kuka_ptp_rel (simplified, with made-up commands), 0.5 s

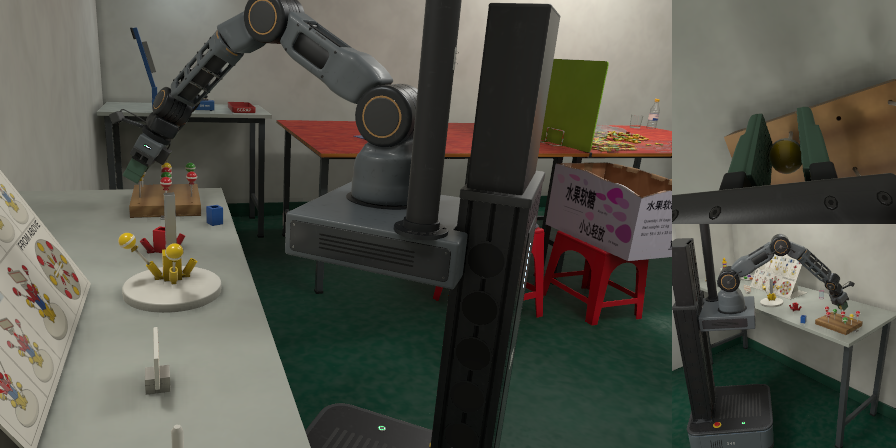R joints 2 51 81 38 26 117, 684 30 87, 44 26 -86, 50 -86 0, 25. Torso joints 515. Base. Camera -281 1031 394, 38 -88 -30, -91 -41 5

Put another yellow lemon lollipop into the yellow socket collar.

PTP_REL {A1 -4.30, A2 -11.23, A3 13.27, A4 2.56, A5 0.47, A6 4.73}
GRIP(23.0)
